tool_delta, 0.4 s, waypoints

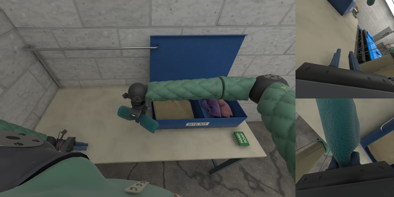R -49 608 377, -3 100 -1, 38 2 92, 28. L -397 809 288, 94 33 4, 20 -47 -86, 26. Base. Head 20 49. Camera 860, 0 76 65, 100 0 0

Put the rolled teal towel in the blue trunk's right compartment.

R398609482502504538498 L500500500 B500500500
